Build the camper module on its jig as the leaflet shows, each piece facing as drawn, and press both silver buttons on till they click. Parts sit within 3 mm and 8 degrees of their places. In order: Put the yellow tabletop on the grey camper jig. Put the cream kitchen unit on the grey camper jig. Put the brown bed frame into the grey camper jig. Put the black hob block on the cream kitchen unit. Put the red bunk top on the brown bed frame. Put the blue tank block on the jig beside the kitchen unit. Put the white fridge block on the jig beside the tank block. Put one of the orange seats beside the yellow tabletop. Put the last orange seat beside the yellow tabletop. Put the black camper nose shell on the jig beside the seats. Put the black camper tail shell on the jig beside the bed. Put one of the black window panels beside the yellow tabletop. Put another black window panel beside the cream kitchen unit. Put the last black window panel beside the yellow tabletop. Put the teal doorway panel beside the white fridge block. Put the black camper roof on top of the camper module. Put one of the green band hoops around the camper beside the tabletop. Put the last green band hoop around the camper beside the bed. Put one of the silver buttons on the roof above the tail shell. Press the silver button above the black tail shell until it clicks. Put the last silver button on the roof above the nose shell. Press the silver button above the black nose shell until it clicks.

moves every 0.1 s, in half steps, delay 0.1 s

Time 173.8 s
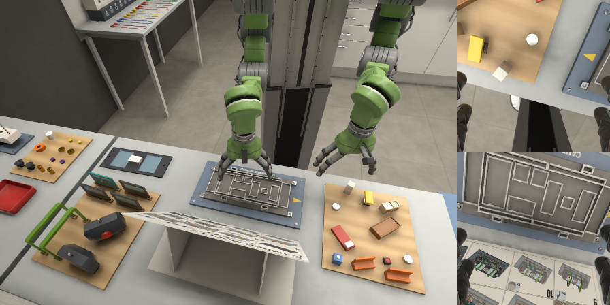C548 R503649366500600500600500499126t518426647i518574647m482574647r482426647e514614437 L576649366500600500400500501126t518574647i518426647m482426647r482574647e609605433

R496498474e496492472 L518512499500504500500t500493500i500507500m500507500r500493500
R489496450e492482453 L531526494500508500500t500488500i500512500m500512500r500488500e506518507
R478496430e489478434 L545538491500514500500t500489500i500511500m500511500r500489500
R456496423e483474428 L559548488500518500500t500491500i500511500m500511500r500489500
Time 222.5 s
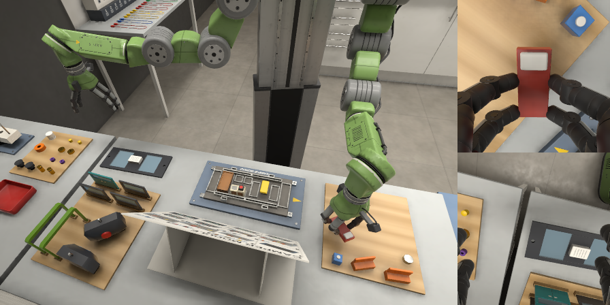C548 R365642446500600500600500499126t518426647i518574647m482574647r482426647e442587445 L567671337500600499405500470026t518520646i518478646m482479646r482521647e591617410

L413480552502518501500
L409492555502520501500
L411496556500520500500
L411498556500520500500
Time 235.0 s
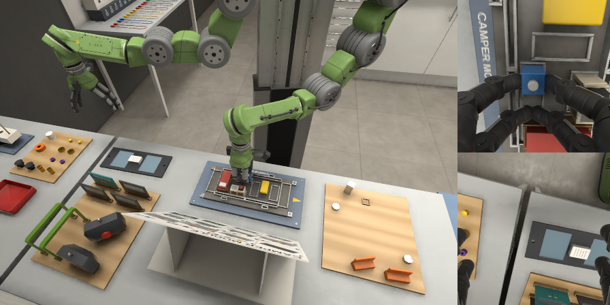C548 R365642446500600500600500499126t518426647i518574647m482574647r482426647e442587445 L502679384502600499472499404017t518515646i518482646m482493646r482505646e568622423

hold
hold
L504500502
hold
L502500501t500493497i500510497m500509496r500491496
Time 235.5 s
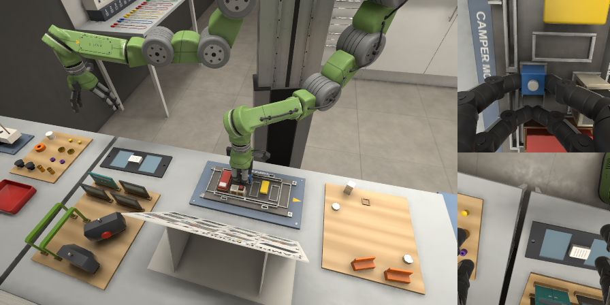C548 R365642446500600500600500499126t518426647i518574647m482574647r482426647e442587445 L502680384502600499472499404017t518516646i518482646m482493646r482505646e569622423

Lt500498499i500503499m500503499r500497499
L502500501t500501500i500499500m500499500r500501500
Lt500501500m500499500r500501500
Lt500501500i500498500m500498500r500502500
Lt500502500i500497501m500498500r500502500
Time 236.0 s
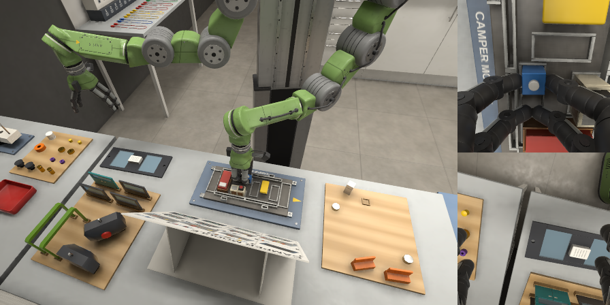C548 R365642446500600500600500499126t518426647i518574647m482574647r482426647e442587445 L502680384502600499472499404020t518518647i518481646m482491647r482507646e568622423

Lt500505500i500493501m500493500r500507500
L503488503t500506500i500490501m500488500r500514500
L507474503t500501500i500492501m500493500r500509500
L527464498502504501500t500504500i500492500m500491500r500511500
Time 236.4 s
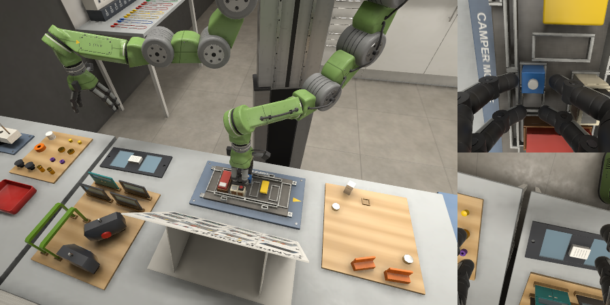C548 R365642446500600500600500499126t518426647i518574647m482574647r482426647e442587445 L503677384502600499472499404033t518523647i518474647m482482647r482517646e569622423

L552460494500508500500i500497500m500493500r500508500
L582470491500512500500t500502500i500499500
L602480489500514500500i500503500
L609488488501516498500i500504500
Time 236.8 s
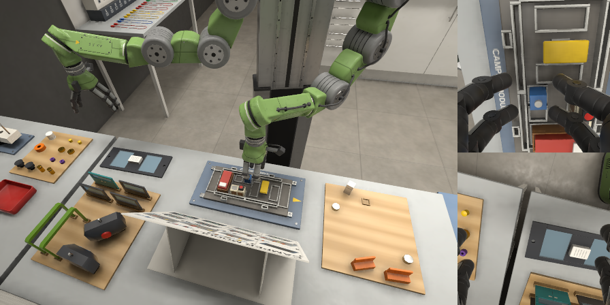C548 R365642446500600500600500499126t518426647i518574647m482574647r482426647e442587445 L521670381500600499463499407036t518525647i518473647m482475647r482525646e580624426

L609492488501516498500
L609494489501516498500
L609494489501516498500
L609494488501516498500
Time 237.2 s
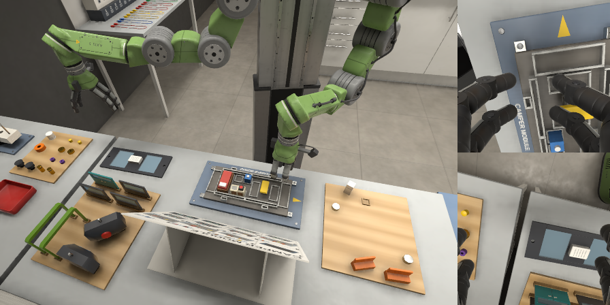C548 R365642446500600500600500499126t518426647i518574647m482574647r482426647e442587445 L541669379500600499453499412034t518525647i518475647m482475647r482525646e594625433

L611496488501516498500
L611496488501516498500
L609496488501516498500
L610496486501514498500
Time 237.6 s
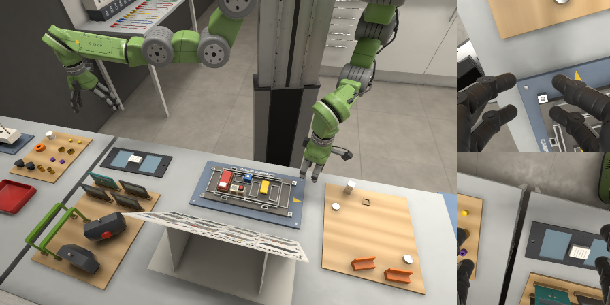C548 R365642446500600500600500499126t518426647i518574647m482574647r482426647e442587445 L565668376500600500443500418034t518525647i518475647m482475647r482525646e602624441

L609498488499514497500
L600506490499514497500
L585516490501512498500
L555522493501508498500
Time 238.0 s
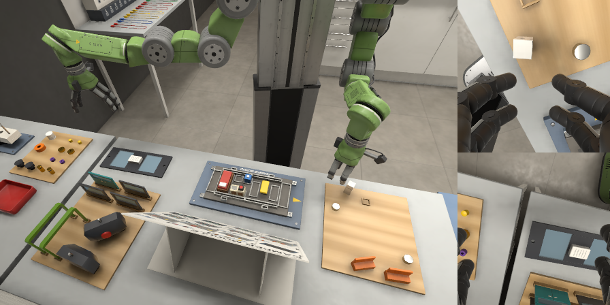C548 R365642446500600500600500499126t518426647i518574647m482574647r482426647e442587445 L586669374499600500435500424034t518525647i518475647m482475647r482525646e604622446

L525524497
L509516499
hold
hold
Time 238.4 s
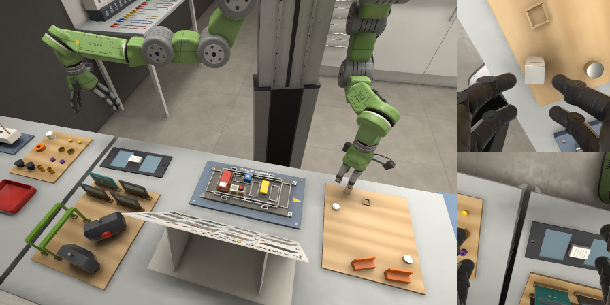C548 R365642446500600500600500499126t518426647i518574647m482574647r482426647e442587445 L589672373500600501434501425034t518525647i518475647m482475647r482525646e604623447

L502502501497502501500
L502508501497504501500
L503516503500506500500
L501522503500506500500t500497500i500503500m500503500r500498500
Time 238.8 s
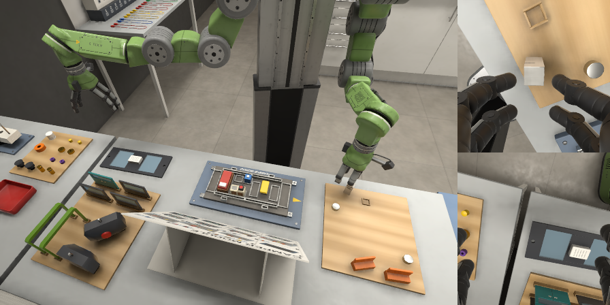C548 R365642446500600500600500499126t518426647i518574647m482574647r482426647e442587445 L589675373500600500432500427034t518525647i518475647m482475647r482525646e604624448

L502522501t500497499i500503499m500503499r500497499
L502516501t500494498i500509498m500509498r500492498
L502510501t500496500i500504500m500504500r500496500
Lt500497501i500503501m500503501r500497501
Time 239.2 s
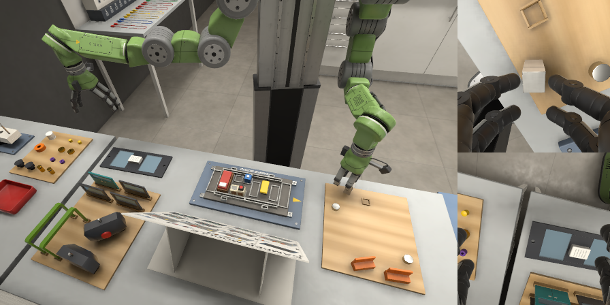C548 R365642446500600500600500499126t518426647i518574647m482574647r482426647e442587445 L588678373500600500431500427022t518519646i518481646m482481646r482519646e604625448

Lt500498501i500503501m500502501r500498501
Lt500496500i500504500m500504500r500496500
Lt500495500i500505500m500505500r500496500
Lt500500499i500500499m500505500r500496500
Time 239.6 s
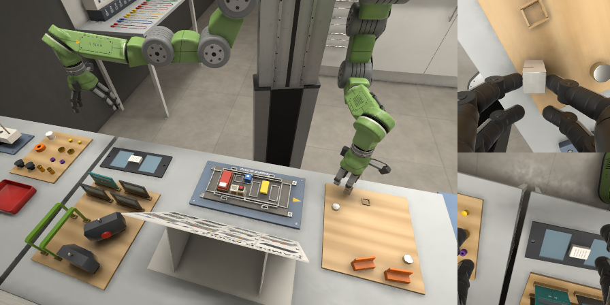C548 R365642446500600500600500499126t518426647i518574647m482574647r482426647e442587445 L588678373500600500431500427019t518517647i518482647m482485646r482516646e604625448

Lt500501499i500500499m500504500r500496500
Lm500505500r500496500
Lm500505500r500496500
Lt500501500m500505500r500496500
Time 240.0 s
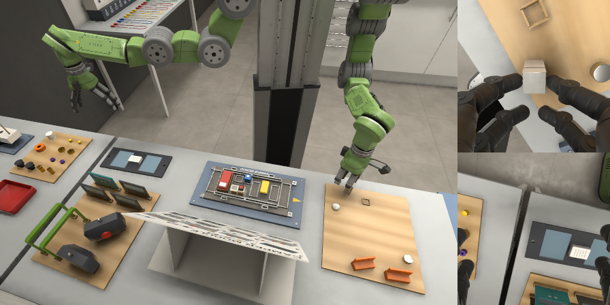C548 R365642446500600500600500499126t518426647i518574647m482574647r482426647e442587445 L589678373500600500431500427021t518519646i518482646m482491647r482511646e604625448

Lm500505500r500496500
Lm500504500r500496500
Li500499500m500503500r500496500
Lm500501500r500498500
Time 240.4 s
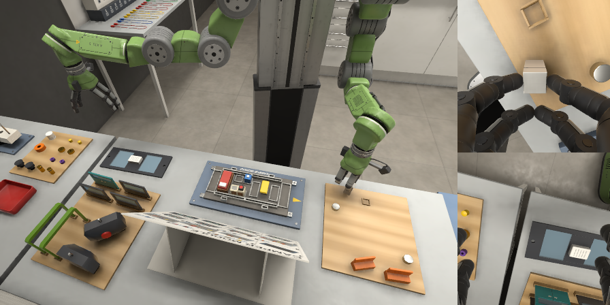C548 R365642446500600500600500499126t518426647i518574647m482574647r482426647e442587445 L588678373500600500431500427022t518520646i518481646m482494647r482508647e604625448

L502498501t500496499i500505499m500506497r500495498
L502488501t500496500i500504500m500502499r500496499
L502474501r500496500
L502450501t500499499i500503499m500505498r500495498
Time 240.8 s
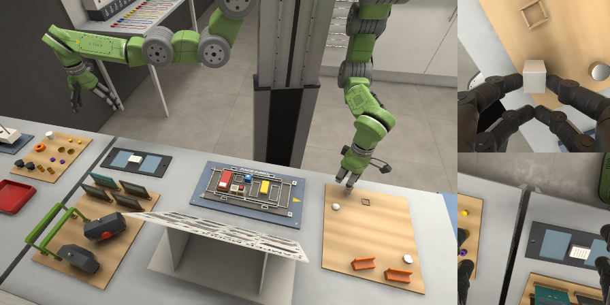C548 R365642446500600500600500499126t518426647i518574647m482574647r482426647e442587445 L589674373500600500431500427019t518518647i518482647m482494647r482507647e604624448

L497430501500502500500t500495498i500509496m500511495r500490495
L474432506500510500500t500492497i500513495m500515493r500487493
L443448511500522500500t500492497
L418472515500530500500t500491497m500515493r500487494
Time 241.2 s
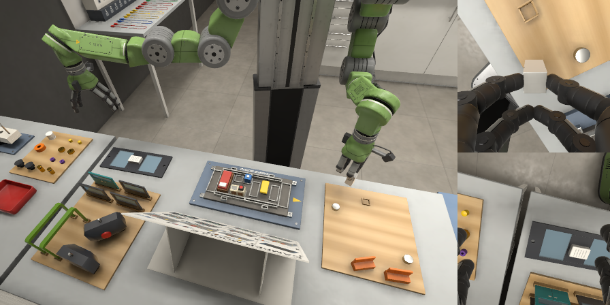C548 R365642446500600500600500499126t518426647i518574647m482574647r482426647e442587445 L582662374500600499426499433017t518517646i518484646m482495647r482506646e604620446

L405490519500534500500
L401498519502536501500
L399500518501538503500t500492497i500512496
L399500518501538503500
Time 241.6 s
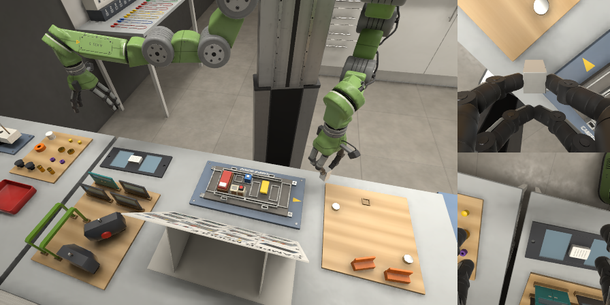C548 R365642446500600500600500499126t518426647i518574647m482574647r482426647e442587445 L558661379501600499409500459017t518517646i518484646m482495647r482506646e602619441

L400500521501538503500
L398500520499538502500
L399500518498536504500
L399498518500536504500
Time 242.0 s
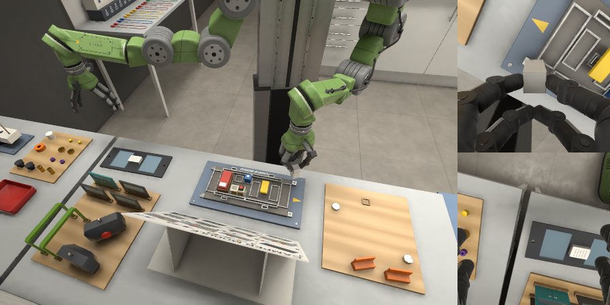C548 R365642446499600500600501499126t518426647i518574647m482574647r482426647e442587445 L538661383501600499402500482017t518517646i518484646m482495647r482506646e593619433

L399498518501538503500
L398498520501538503500
L398498520498538504500
L398500520498538504500
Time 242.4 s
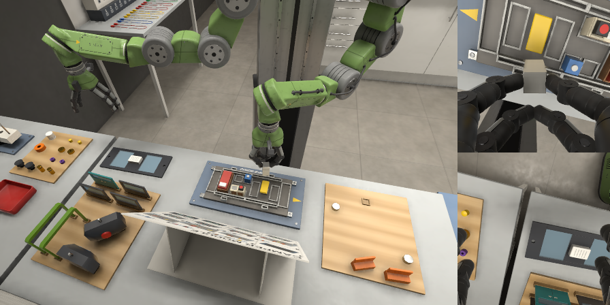C548 R365642446499600500600501499126t518426647i518574647m482574647r482426647e442587445 L516661387500600499401500510017t518517646i518484646m482495647r482506646e580616428

L406506517501534503500
L432530512501524503500
L462552508498514504500
L488550503
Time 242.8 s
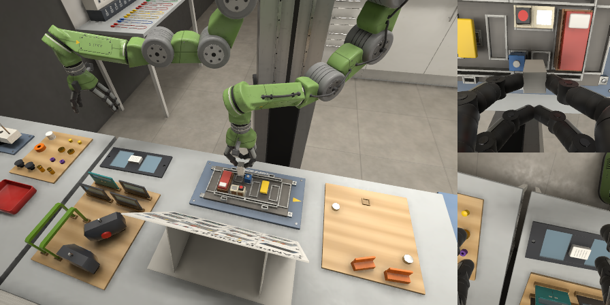C548 R365642446500600500600500499126t518426647i518574647m482574647r482426647e442587445 L500667390500600499404500529017t518517646i518484646m482495647r482506646e569615425

L500534500500502504500
L503516499
hold
hold
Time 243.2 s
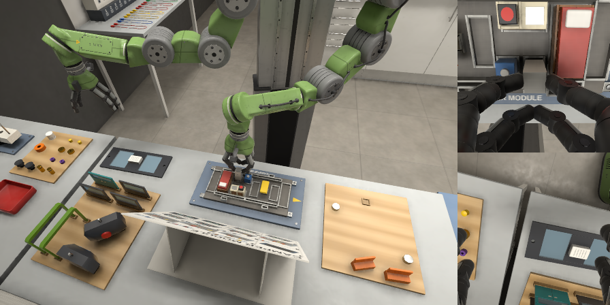C548 R365642446500600500600500499126t518426647i518574647m482574647r482426647e442587445 L500672390498600500405499530017t518517646i518484646m482495647r482506646e569617425

hold
L502502501
L504504502
L504506502501500498500
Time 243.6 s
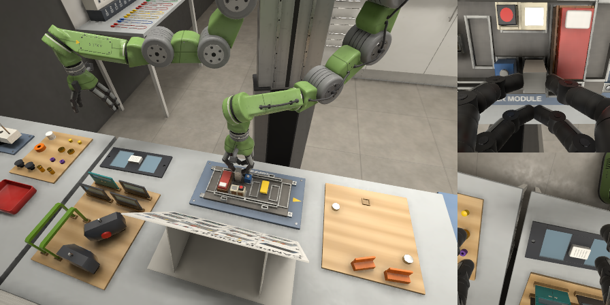C548 R365642446500600500600500499126t518426647i518574647m482574647r482426647e442587445 L500672390498600500404499530017t518517646i518484646m482495647r482506646e570618425

L502508501
L502508501
L502506501
hold
